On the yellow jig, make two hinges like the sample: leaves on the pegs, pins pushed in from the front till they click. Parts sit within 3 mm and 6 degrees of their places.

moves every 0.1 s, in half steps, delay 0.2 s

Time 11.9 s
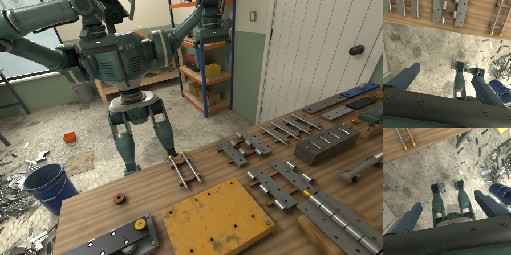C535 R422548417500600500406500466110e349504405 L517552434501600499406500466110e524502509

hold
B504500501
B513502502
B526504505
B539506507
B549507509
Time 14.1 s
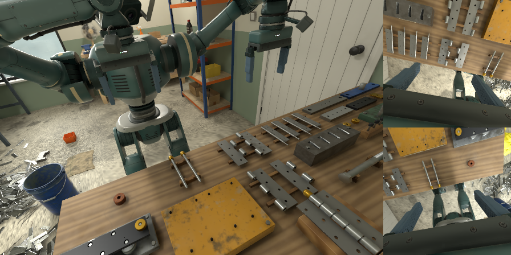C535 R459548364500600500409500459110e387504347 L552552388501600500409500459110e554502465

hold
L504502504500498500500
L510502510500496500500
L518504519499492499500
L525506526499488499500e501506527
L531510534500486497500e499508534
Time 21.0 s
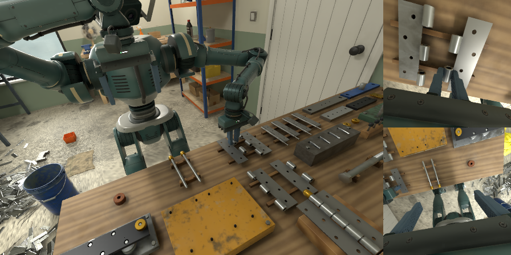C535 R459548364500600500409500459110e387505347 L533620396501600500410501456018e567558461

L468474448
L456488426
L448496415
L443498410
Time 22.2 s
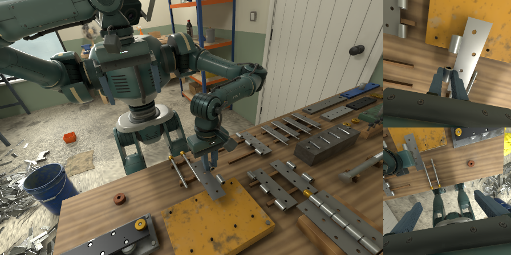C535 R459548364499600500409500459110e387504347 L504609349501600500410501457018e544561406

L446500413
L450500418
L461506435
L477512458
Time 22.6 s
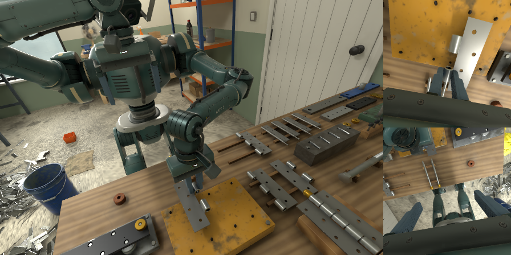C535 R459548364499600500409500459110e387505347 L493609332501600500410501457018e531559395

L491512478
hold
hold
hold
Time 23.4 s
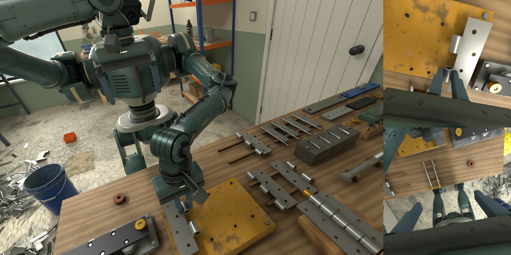C535 R459548364500600500409500459110e387505347 L488613321501600499410500457018e519559388

L499522501
L500516500500500500514
L500510500
hold
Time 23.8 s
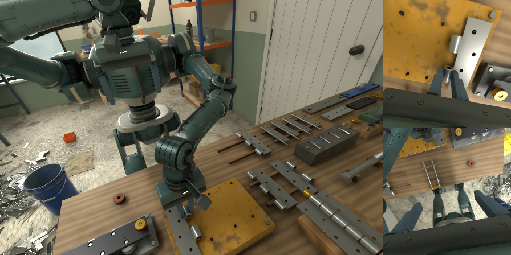C535 R459548364500600500409500459110e387505347 L488617321500600499410500456018e519561389

hold
hold
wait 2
L500486500
L501470501
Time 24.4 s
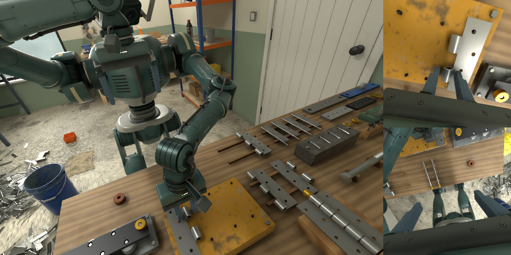C535 R459548364500600500409500459110e387505347 L488618321500600499410499457032e519562389

L508454509
L518452519
L534466539e557482526
L548484560500500500500e576498543
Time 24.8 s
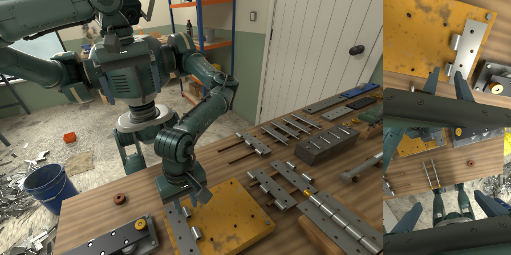C535 R459548364500600500409500459110e387505347 L490610323500600499410499457032e522559390

L561496574e586510559
L567502580e584510566
L571504584e582508576
L571504587e575506580
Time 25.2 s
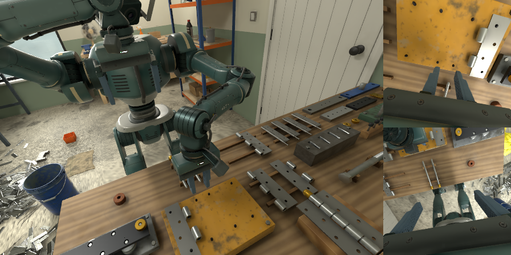C535 R459548364500600500409500459110e387504347 L500608335500600499410499457032e535559397

L568504584e568502584
L568506584
L570504583501502499500
L571502584
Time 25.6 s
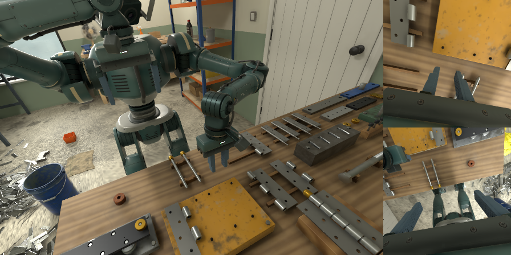C535 R459548364500600500409500459110e387504347 L515609354500600499410499457032e552560415

L568504584
L567504583
L568504584
L570504583
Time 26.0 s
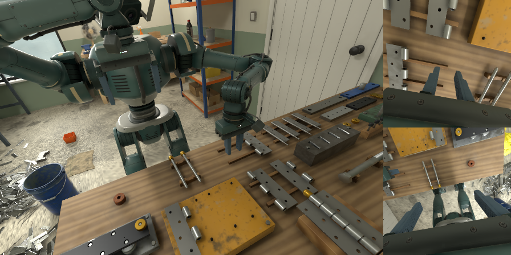C535 R459548364500600500409500459110e387504347 L529609372500600499409500458032e563559435

L565508578
L559514571
L539520551
L519522526
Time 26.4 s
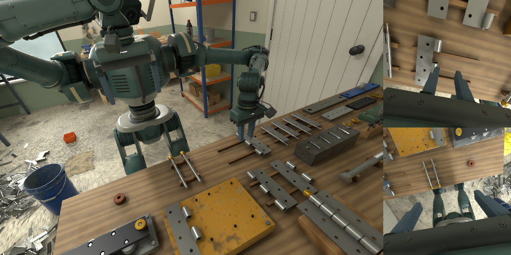C535 R459548364500600500409500459110e387504347 L544610390501600499409500457032e567556458

L508516509
hold
L500500500501500501500
hold
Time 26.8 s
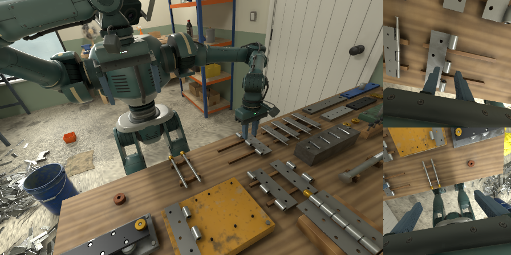C535 R459548364500600500409500459110e387504347 L548614395501600499409500458032e567555467

hold
L500510500
L500522500
L500536500500498500500
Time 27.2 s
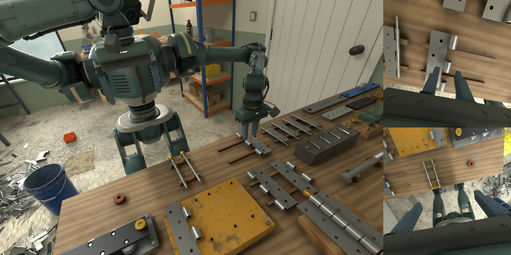C535 R459548364500600500409500459110e387504347 L548614395500600500409500458032e567555467

L499544499499498499500
L499538499e500502494
L500524500
L500510500
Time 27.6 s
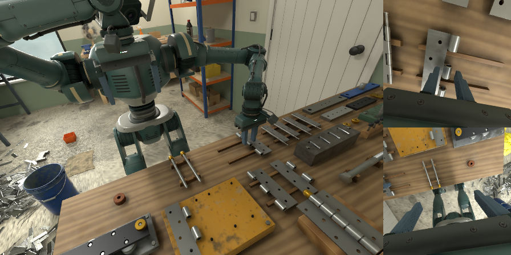C535 R459548364500600500409500459110e387504347 L548622395501600500410500457032e567557466

hold
hold
L500502500500500500468
hold
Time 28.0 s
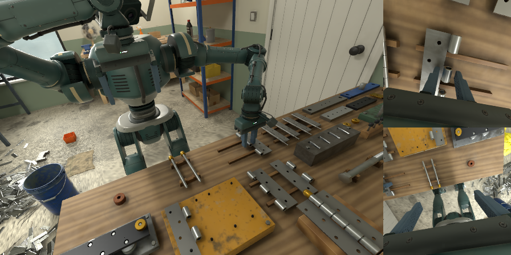C535 R459548364500600500409500459110e387504347 L548624395501600499410500457032e567556466

hold
hold
L501500501
L501488501
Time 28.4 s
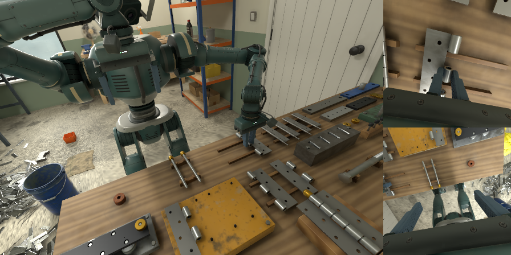C535 R459548364500600500409500459110e387504347 L548624395501600499410501457018e567556465

L501472501
L499446496
L495432491
L484444477
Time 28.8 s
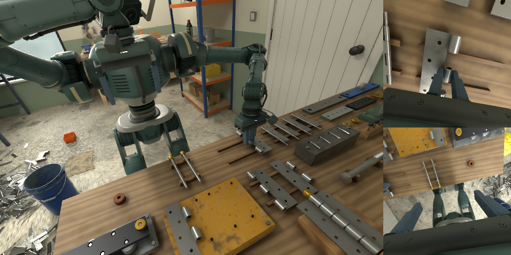C535 R459548364500600500409500459110e387504347 L548618395501600499410500457018e567555466

L473466460
L458482438
L446494422
L440498416
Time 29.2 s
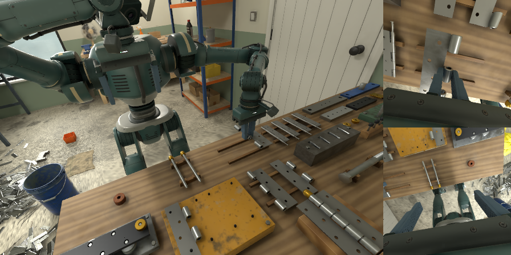C535 R459548364500600500409500459110e387504347 L543610388500600499410500457018e567555461

L438498413
L439498415e471508399
L439498415e464504400
L439496415e458504405
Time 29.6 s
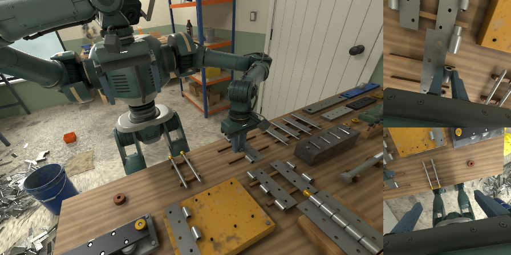C535 R459548364499600500409500459110e387504347 L531610370500600500410500457018e564559439

L439496415e451504409
L439498415e445502415
L439498415e438498416
L440498413500500500500e430492417
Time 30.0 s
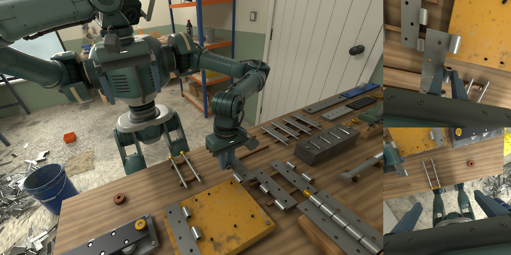C535 R459548364500600500409500459110e387504347 L518610351500600500410500457018e555560419

L440498413
L439498415
L439498415
L443500419
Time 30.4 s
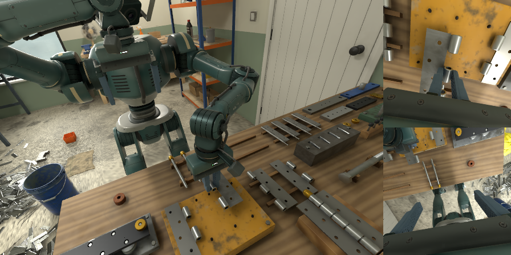C535 R459548364499600500409500459110e387504347 L505610333500600500410500457018e539559401

L449502428
L466508449
L481512471
L495510489500500500500
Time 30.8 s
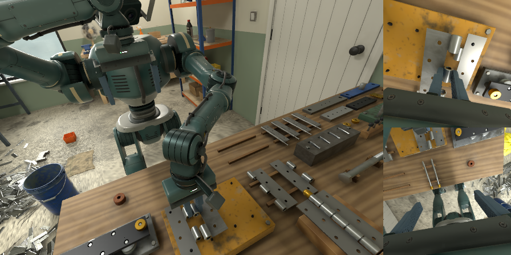C535 R459548364500600500409500459110e387504347 L492611315500600500410500457018e515557386

hold
hold
hold
hold
L500504500
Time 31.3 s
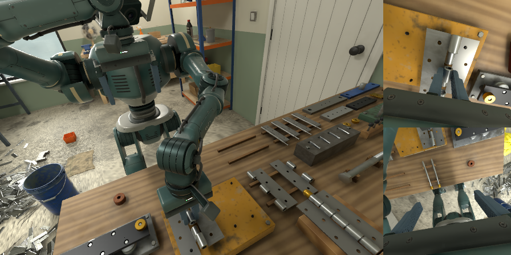C535 R459548364500600500409500459110e387504347 L491612314500600500410500457018e512557386

L500512500499500499500
L500520500
L500522500
L500518500
L499514501500500500514
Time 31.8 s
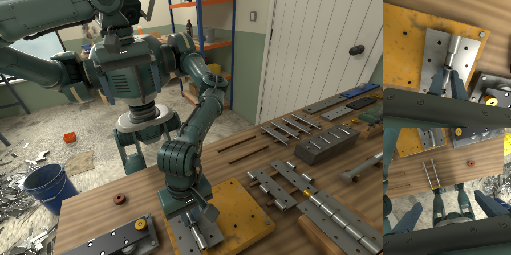C535 R459548364500600500409500459110e387504347 L492615314501600499410500457018e512558386

L499508501
hold
hold
hold
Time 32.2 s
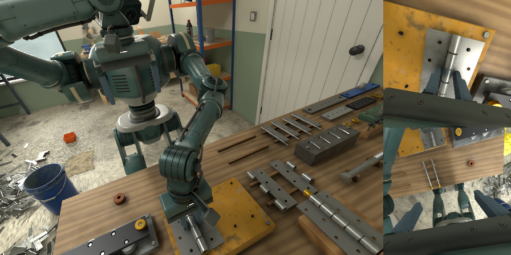C535 R459548364500600500409500459110e387504347 L492618314501600499410500456031e511560386

hold
L499488499
L500470500
L510454505
L524452513e538476511
L547466527e560486520
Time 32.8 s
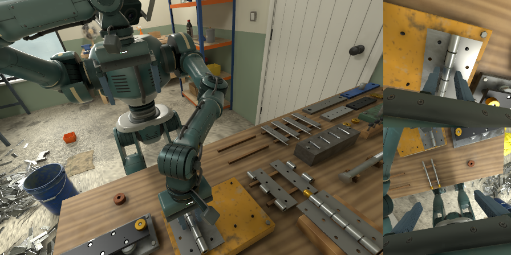C535 R459548364500600500409500459110e387504347 L491615314501600499410500457032e512559386

L570486539e577498532
L586498548e586506545
L592502551e585506552
L595502554
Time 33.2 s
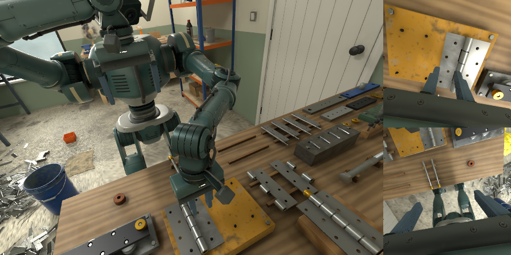C535 R459548364500600500409500459110e387504347 L501608319501600499410500457032e524556390

L596504555
L597502554
L595502551
L595504554501502501500
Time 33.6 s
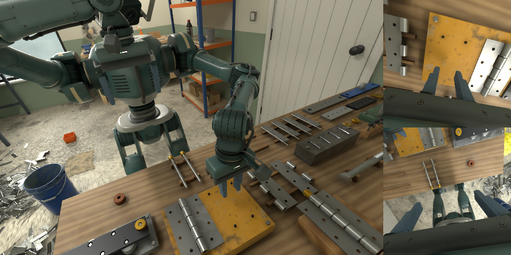C535 R459548364500600500409500459110e387505347 L524609332501600499410500457032e545558406

L596504555e549494564
L595502554
L595502551
L593504552
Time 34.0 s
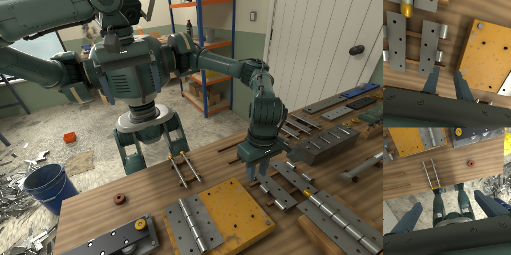C535 R459548364500600500409500459110e387505347 L542609343500600499409500457032e554558416

L595502554
L590506552
L582514546
L557518532501502499500
